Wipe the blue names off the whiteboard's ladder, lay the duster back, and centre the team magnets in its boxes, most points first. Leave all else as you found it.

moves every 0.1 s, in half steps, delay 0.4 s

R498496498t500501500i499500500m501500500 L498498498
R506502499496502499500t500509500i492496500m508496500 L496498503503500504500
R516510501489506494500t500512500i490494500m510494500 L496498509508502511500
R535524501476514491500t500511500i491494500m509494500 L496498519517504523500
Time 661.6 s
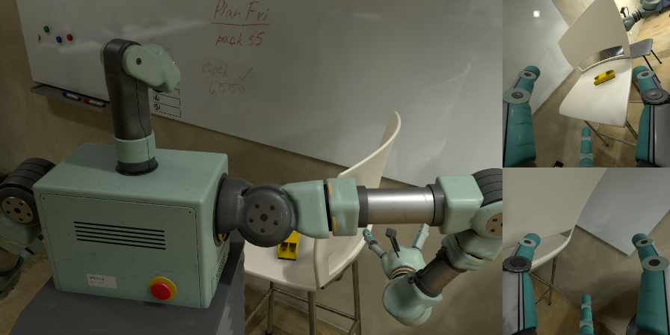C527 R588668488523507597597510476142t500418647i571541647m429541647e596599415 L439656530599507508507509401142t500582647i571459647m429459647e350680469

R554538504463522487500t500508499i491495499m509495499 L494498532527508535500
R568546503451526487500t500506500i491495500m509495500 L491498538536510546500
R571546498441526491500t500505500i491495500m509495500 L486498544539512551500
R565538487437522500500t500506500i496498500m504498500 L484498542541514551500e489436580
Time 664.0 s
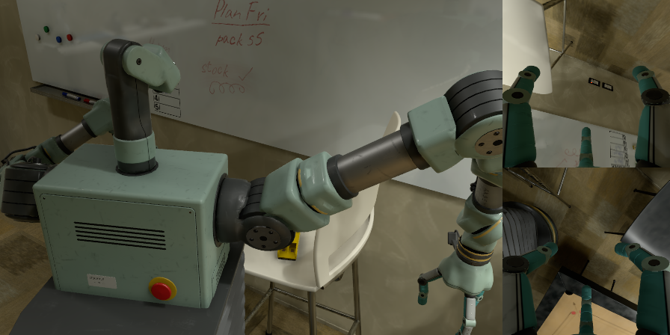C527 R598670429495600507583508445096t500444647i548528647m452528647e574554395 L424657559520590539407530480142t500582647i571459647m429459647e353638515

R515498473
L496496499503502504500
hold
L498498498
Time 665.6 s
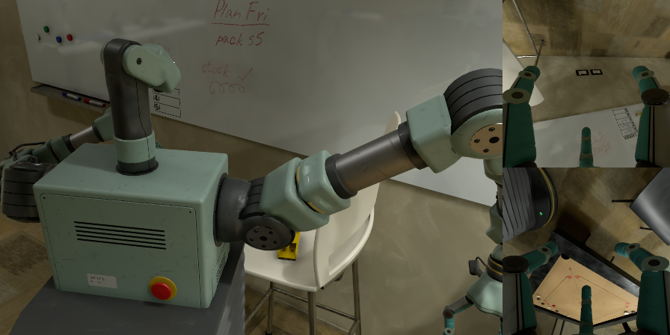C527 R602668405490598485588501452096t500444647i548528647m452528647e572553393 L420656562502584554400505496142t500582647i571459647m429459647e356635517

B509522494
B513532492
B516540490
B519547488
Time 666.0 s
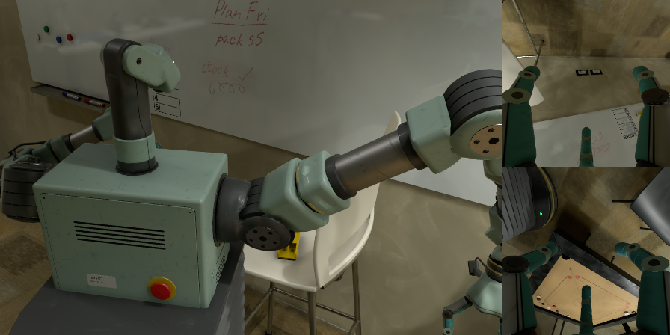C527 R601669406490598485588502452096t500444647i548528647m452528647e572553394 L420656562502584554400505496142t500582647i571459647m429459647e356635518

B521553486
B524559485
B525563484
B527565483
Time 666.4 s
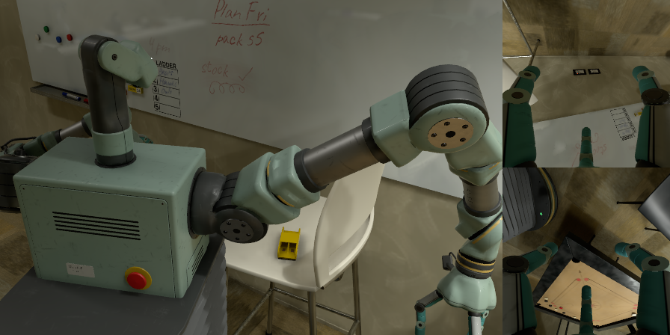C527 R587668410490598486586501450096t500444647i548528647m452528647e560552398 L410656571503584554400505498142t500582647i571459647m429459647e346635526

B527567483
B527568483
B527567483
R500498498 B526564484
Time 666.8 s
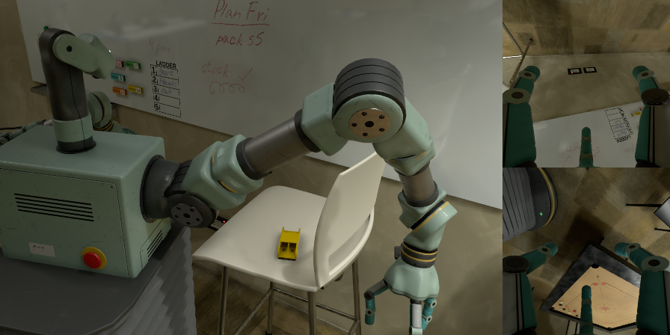C527 R565668418489598486584501446096t500444647i548528647m452528647e537552407 L395656587506584554400505503142t500582647i571459647m429459647e330635544

B525561485
B522556486
B520550487
B517543489
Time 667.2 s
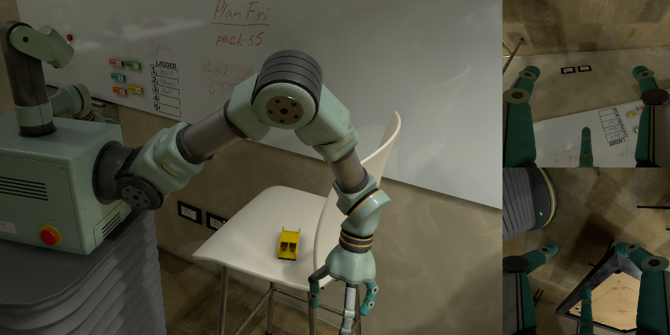C527 R539668429489598487581501442096t500444647i548528647m452528647e512553418 L377656606509584553400505508142t500582647i571459647m429459647e311635566

R501500496500500500500 B515536491
B511527493
B507518495
B503509497
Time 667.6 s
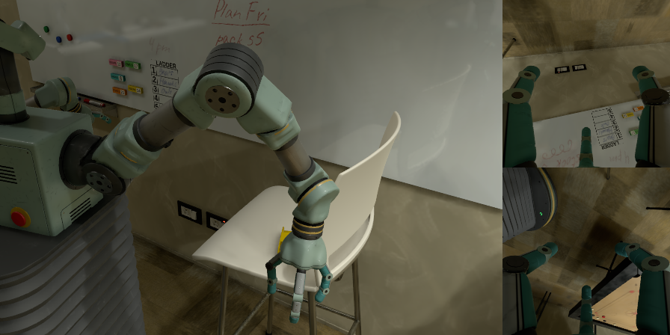C527 R519668438488598487579501439096t500444647i548528647m452528647e490553429 L364656622511584553401505512142t500582647i571459647m429459647e296635585

B504505499
B509506498
B517512496
B526519494
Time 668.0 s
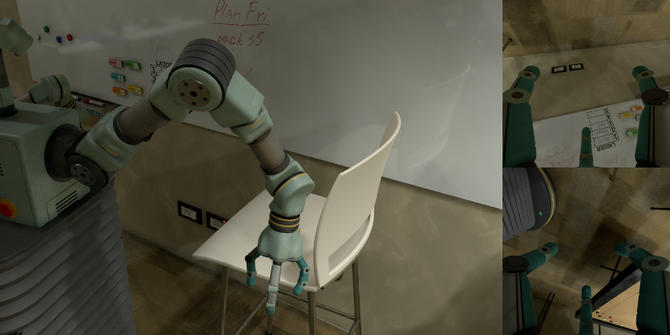C527 R509668443488598487578501437096t500444647i548528647m452528647e479553436 L358656629512584553401506513142t500582647i571459647m429459647e288635596

B534526493
B541531491
B546535490
B551538489
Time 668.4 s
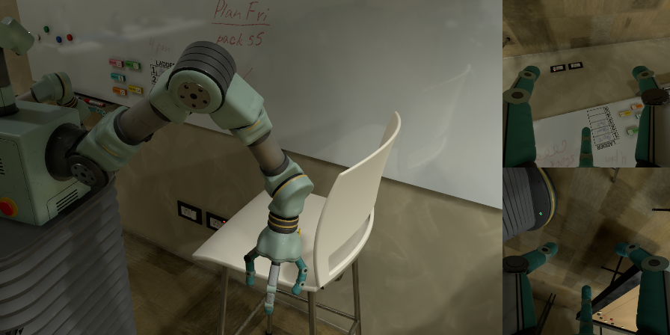C527 R508669446488598488577502437096t500444647i548528647m452528647e477553439 L359655633512584553401505514142t500582647i571459647m429459647e288635601

B554541488
B557542487
B558543487
B557542487
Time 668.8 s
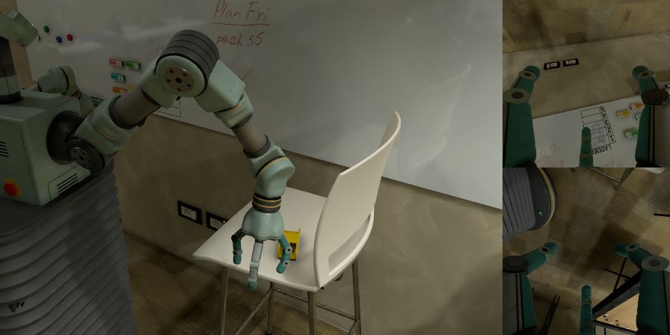C527 R500668464488598487576501435096t500444647i548528647m452528647e470552456 L356656655513584552402505517142t500582647i571459647m429459647e284635621

B555541487
B552539488
B548536490
B542531491
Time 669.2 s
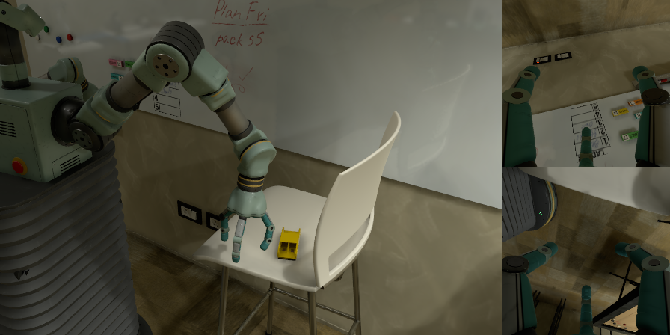C527 R492668487487598488573501432096t500444647i548528647m452528647e461552480 L354656684515584552402505520142t500582647i571459647m429459647e281635652

B536527492
B528521493
B520515495
B512509497
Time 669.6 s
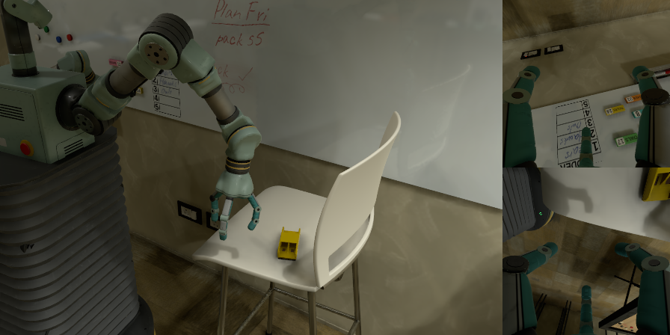C527 R484668508487598488571501429096t500444647i548528647m452528647e453553502 L353656709517584551403505524142t500582647i571459647m429459647e280635681

hold
hold
hold
hold
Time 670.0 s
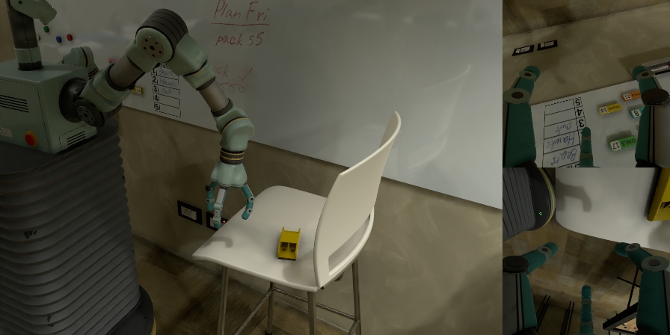C527 R481668519487598488570501428096t500444647i548528647m452528647e449553515 L353656722518584551403505525142t500582647i571459647m429459647e279635697

hold
hold
hold
hold
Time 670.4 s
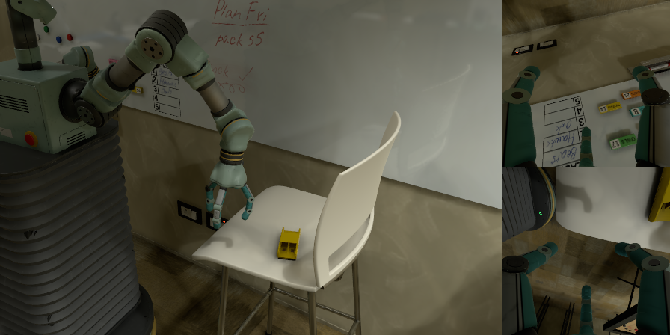C527 R481668519487598489570501428096t500444647i548528647m452528647e449553516 L353656722518584551403505525142t500582647i571459647m429459647e279635699

hold
hold
hold
R513500493497492496500 L496498503505502505500
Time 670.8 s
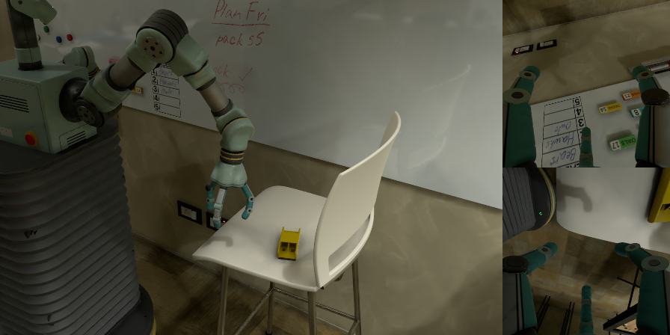C527 R481668519486598488570501428096t500444647i548528647m452528647e449553517 L353656723518584551403505525142t500582647i571459647m429459647e279635699

R532506488495482493500 L495498507512506510500
R567514491495466487500 L494496511524514520500
R598518503498452480500 L491496516534518528500
R623520525501444475500 L489494518542522535500e509498502
R633520543505442475500 L486494521544522538500e505494503
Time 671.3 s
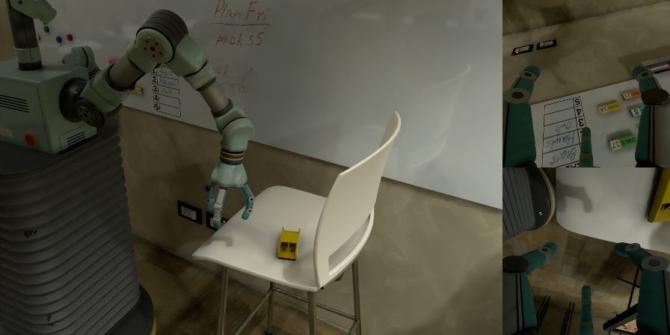C527 R481668519487598488570501429096t500444647i548528647m452528647e449553516 L353656723518584551403505526142t500582647i571459647m429459647e279635699

R634520559507444474500 L484492522545524540500e502502500
R625518565509448476500 L482492522545524540500
R601512557508456480500 L482490522543524540500
R574508543507468486500 L482490522543524540500
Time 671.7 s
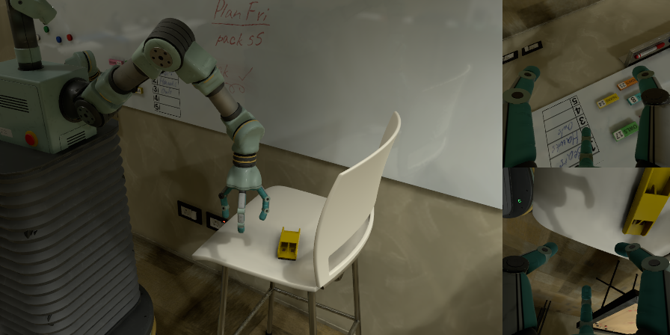C527 R496671519500599485585492447096t500444647i548528647m452528647e454558516 L352656726511576564407486534142t500582647i571459647m429459647e281635699

R540502525 L482490522543524540500
R516500511501492496500 L482490522543526540500e472504491
L482488522541526541500
R498496498 L480486524541528543500
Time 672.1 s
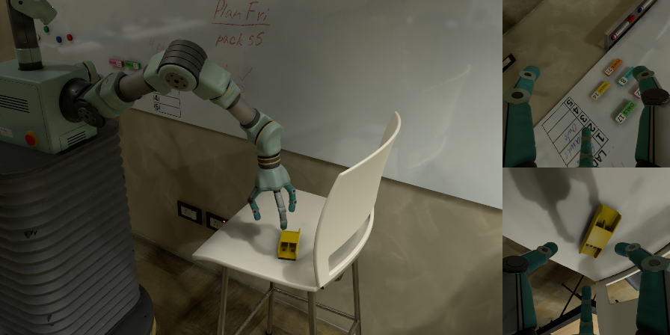C527 R518675529516598492595482475096t500444647i548528647m452528647e460569515 L350654730506559581419456538142t500582647i571459647m429459647e280636698

L478482525541528543500
L478482525539528543500
L476480525537528544500
L477478527536528546500
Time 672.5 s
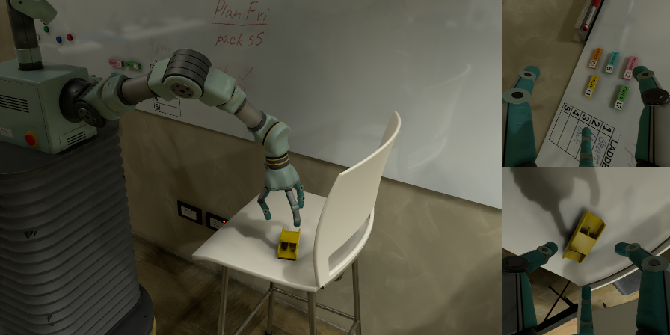C527 R524676533520598495596479483096t500444647i548528647m452528647e462573514 L347652734507539592439429535142t500582647i571459647m429459647e275637697

L473474528536530546500
L473472528534532546500e442432487
L469470527532532547500
L467468529532532547500
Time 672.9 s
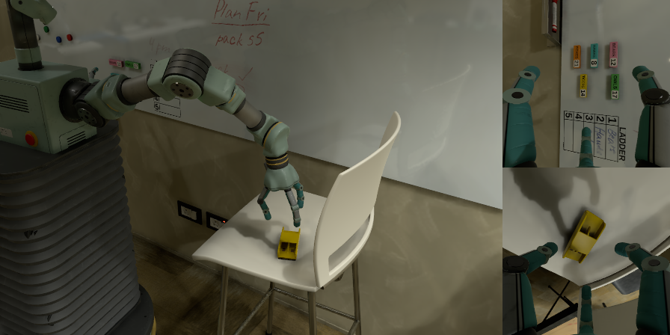C527 R524676532520598495596479483096t500444647i548528647m452528647e462573514 L344649739515520597464410524142t500582647i571459647m429459647e267630697

L465466529530532547500
L465462529530534547500
L463460528527534546500
L464462525525534544500
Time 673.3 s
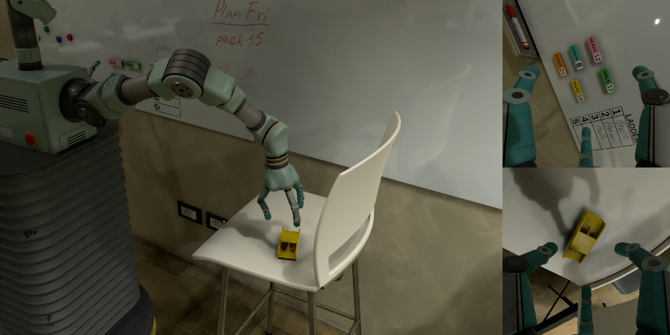C527 R524676532520598495596479483096t500444647i548528647m452528647e462573514 L341645744529506596494401508142t500582647i571459647m429459647e257620695

L469470520519528535500
L476478513515520526500
L485488507
hold
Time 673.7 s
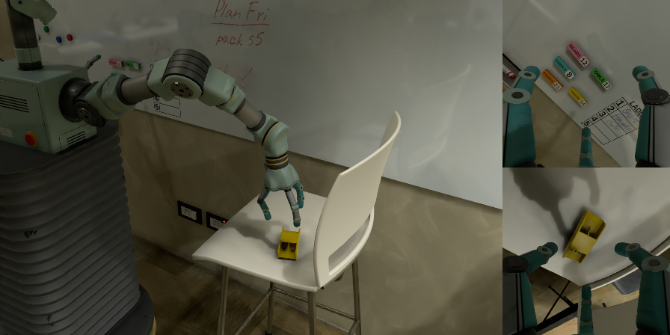C527 R524676532520598495596479483096t500444647i548528647m452528647e462573514 L335638749546500589521403489142t500582647i571459647m429459647e245610688

L498496500500502502500
hold
hold
hold
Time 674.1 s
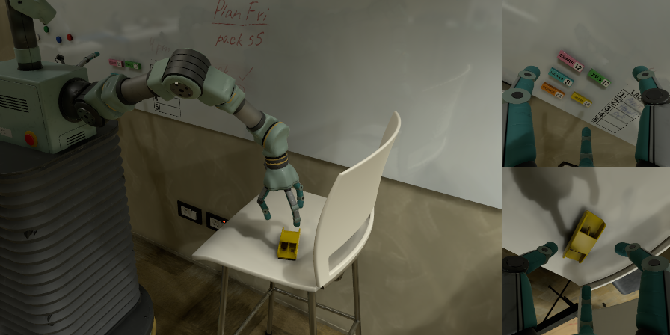C527 R524676532520598495596479483096t500444647i548528647m452528647e462573514 L331635752557500582535410475142t500582647i571459647m429459647e237606682

R504510497503500505500
R509524496504500511500
R519550494507500523500
R525566493508500529500
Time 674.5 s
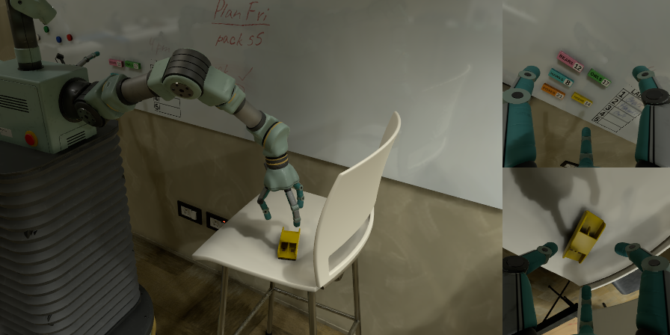C527 R524676532520598495596479483096t500444647i548528647m452528647e462573514 L331634752558500582536410475142t500582647i571459647m429459647e236606682

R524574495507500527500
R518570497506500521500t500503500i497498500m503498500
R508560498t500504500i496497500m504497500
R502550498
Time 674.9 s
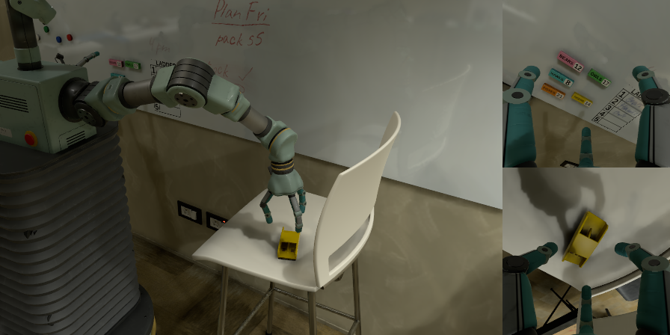C527 R526681532512599497598487482096t500444647i548528647m452528647e464578514 L331634752558500582536410475142t500582647i571459647m429459647e236606682

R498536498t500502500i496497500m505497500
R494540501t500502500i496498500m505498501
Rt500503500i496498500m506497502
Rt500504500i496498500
